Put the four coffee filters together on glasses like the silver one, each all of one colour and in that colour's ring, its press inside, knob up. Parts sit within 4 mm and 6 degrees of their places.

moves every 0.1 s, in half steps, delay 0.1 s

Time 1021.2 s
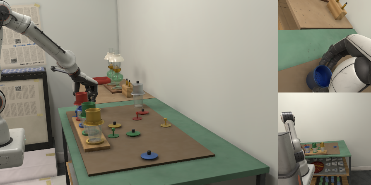C512 R421608692500600500556500583053t521528677i534601678m509602678r486557594l469556584e352489591

Rt500503500i499499500m500499500r500500499
Rt501507499i499497499m500499499r500500497l501500498
Rt501512498i500495499m500498499r500500496l501501496
Rm500496499r500500496
R497500500i499494499m500495499r500500496l501501496
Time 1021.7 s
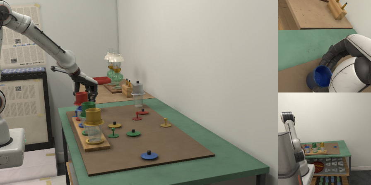C512 R421608692500600500556500583052t521529676i534601678m509602678r486557591l470556582e352489591

R497482500r500500496l501501497
R496460499r500500496l500501497
R496434495r500501496l500500497
R498416489r500501496l500501497
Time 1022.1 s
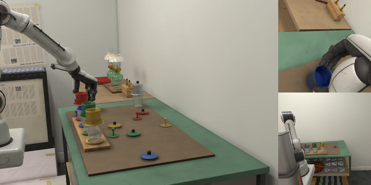C512 R421602692500600500556500583051t521529676i533601678m509602678r486557586l470558577e349488587

R502406480
R504406466r499501497l500501497
R506412453
R508418440r499502498l500501498
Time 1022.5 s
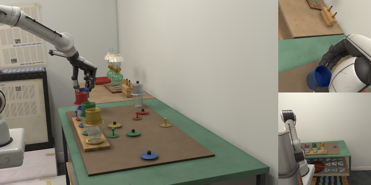C512 R422581686501600500556499583051t521529676i533601678m509602678r486559582l469559574e341487576

R512432428
R513444419
R514458412497502500500r500502499
R517468404
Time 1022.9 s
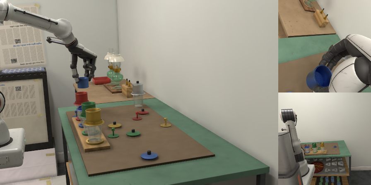C512 R425567669501600501557499582051t521529676i533601678m509602678r486560580l469560572e331487567

R516482401
R516494401
R519504401497502500500
R519512401
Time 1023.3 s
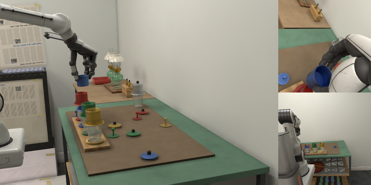C512 R429563648501600501557499582051t521529676i533601678m509602678r486561580l469560572e321489564

R519524401
R517536404
R514546414496502502500
R514554429
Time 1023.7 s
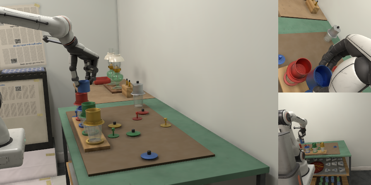C512 R432568629501600501558499582051t521529676i533601678m509602678r486561580l469560572e316490567

R509554453
R502544477
R499524492
R497510498
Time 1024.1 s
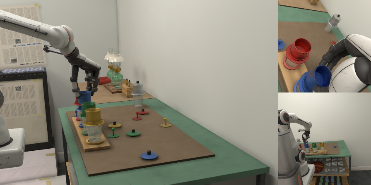C512 R435579618499600500558501581051t521529676i533601678m509601678r486561580l469560572e318489571

hold
hold
hold
hold
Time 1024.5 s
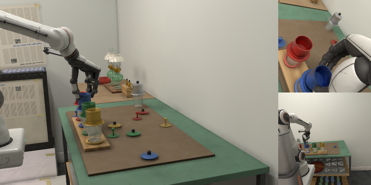C512 R435579617500600499558501581051t521529676i533601678m509601678r486561580l469560572e318489571

R497500500
R500500500
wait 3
R494508501501500498500
R496514499
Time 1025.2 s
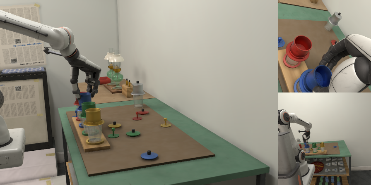C512 R435579617500600499558501581051t521529676i533601678m509601678r486561580l469560572e318489571

R497518500
R497520500
R496516502
R497510500
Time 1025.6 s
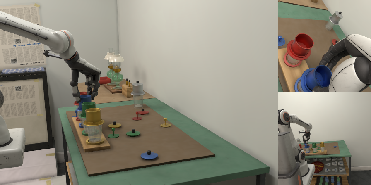C512 R435583617500600499559501581051t521529676i533601678m509601678r486561580l469560572e319489571

hold
hold
hold
R496502502500498500500t500505500i500497500m500498500
R496500502500494500500t500501500i500499500m500499500
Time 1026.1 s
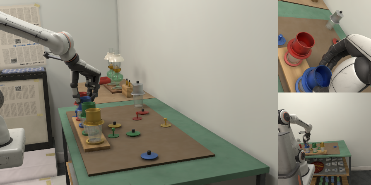C512 R435583617500600499558500581051t521529676i533601678m509602678r486561580l469560572e319489571

Rt500499500i500501500m500501500
R499498502t500499500i500502500m500502500
R497482500t500498500i500503500m500503500
R497464500t500497500i500503500m500503500
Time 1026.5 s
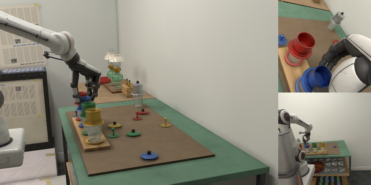C512 R435582617500600499556500583055t521527677i534603678m509603678r486561580l469560572e319489572

R497458500t500495500i500507500m500507500r500497504l501497503
R496464502500498500500r500498504l500498504
R496480502r500497509l501497508
R497494500l500499505
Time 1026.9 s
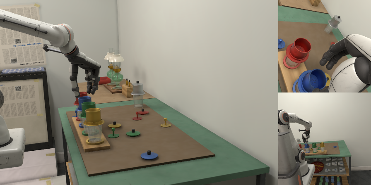C512 R435574617500600500556500583067t521522677i534610678m509610678r486559584l469557576e317490571

Rr500500505
R497502500r500500503l500500502
R499500502t501504500i500497500m500497500r500499505l501499505
R507490507500502500500t501509500i500491500m500491500r500499504
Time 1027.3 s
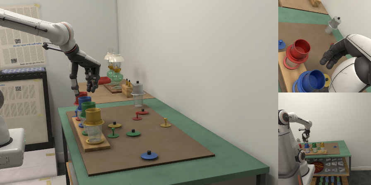C512 R435574617500600500556500583067t521522677i534610678m509611678r486558591l469556581e318490571

R518484516500504500500t500512500i500487500m500488500
R544492528498508499500t500511500i500487500m500488500
R564508541498512499500t500510500i500487500m500488500
R577522550501514498500t500510500i500494500m500495500
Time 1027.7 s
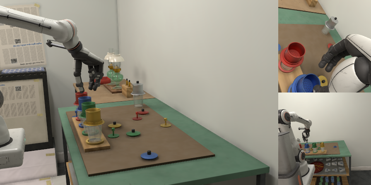C512 R442571621500600499559501580040t521535677i534595678m509597678r486557594l470555585e327488572

R582532553501514498500t500503500i500496500m500494500
R582538553501514498500t500504500
R582542553501514496500t500501499i500497499m500498499r500500499l500500499
R582546551502516494500t500506499i499496499m500497499r500500497l500501497
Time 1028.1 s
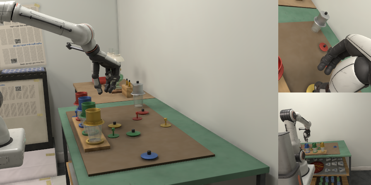C512 R461578633498600499567502574027t521541677i534590678m509589678r486557594l470555585e347487577

R580550550502516497500t500501500i500499500m500499500r499500500l501500500
R577554550502514497500t500503500i500499500m500498500r500500499l501500500
R576556549501514496500t500499500i500502500m500501500r500500502l500500502
R571558545501512496500m500501500r500500501l500500501
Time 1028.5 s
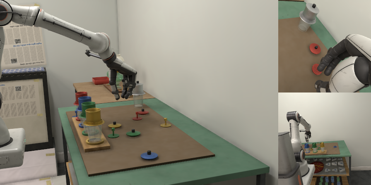C512 R479589643498600499575502566022t522545676i534587678m509588678r486557593l470555584e366491585

R563558540502512494500
R544554528
R524542517501504496500
R510522507
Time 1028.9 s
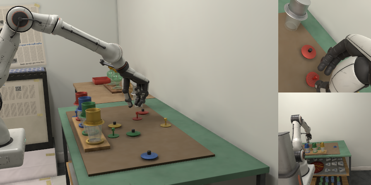C512 R491601651499600499579501561024t521544676i533589678m509589678r486557594l470555585e378497591

R499508502502502497500
hold
hold
R498518499t500501500i500498500m500498500
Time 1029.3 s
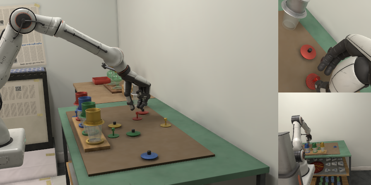C512 R492603651500600500580500560024t521544676i533589678m509589678r486557594l470555585e378497591

R498532499t500504500i500496500m500496500
R498534499m500496500
R497520500i500496500m500495500
R497510500t500503500i500496500m500495500
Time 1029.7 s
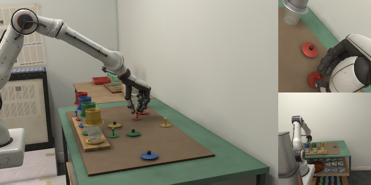C512 R492608651500600500580500560017t522547676i533585678m509585678r486557594l470555585e380498591

Ri500496500m500495500
R497502500t500503500i500496500m500495500
Rt500503500i500496500m500495500
Rt500503500i500495500m500495500
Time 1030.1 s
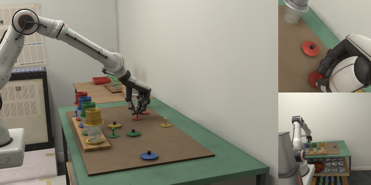C512 R492609651500600500580500560008t522550676i533580678m509578678r486557594l470555585e381498591

Rt499503500i500495500m500495500
Rt500501500i500499500m500499500
Rt500505499i499499499m500499499r500500498l501500498
Rt501507498i499498499m500498498r500500496l501501496
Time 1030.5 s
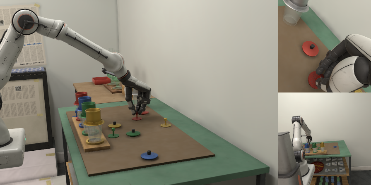C512 R492609651500600500580500560005t522551677i534578678m509576678r486557594l470555585e380498591

Ri499498499r500500496
R497498500t500508498i499495499m499495498r500500496l501501496
R496482502t500507498r500500496l501501497
R492460501r500501496l501501497
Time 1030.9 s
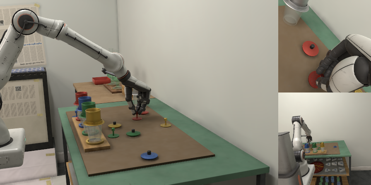C512 R492608651500600500580500560003t522553676i533578679m509575678r486557589l470557580e380498591

R480436501498496499500i499495498m500497499r500501496l500501497
R465420497498494499500
R447416495499492502500m500498499r500501496l500501497
R431422493499488502500
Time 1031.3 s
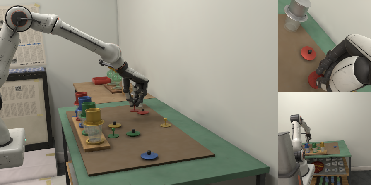C512 R487593650501600499578499562002t522553676i533578678m508574678r486558584l470558576e369493587

R420432495499486502500r500501497l500501497
R413440495500486503500r499501497
R409448494500484503500
R405452492499482502500r499502499
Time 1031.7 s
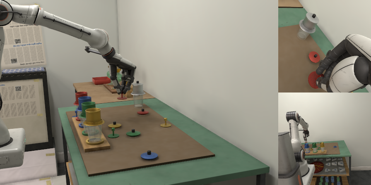C512 R470578649502600500572499570002t522553676i533578678m508574677r486559580l469559573e352488580

R403458492498482503500
R400464493499482504500
R395470492499482504500
R395476492499482504500
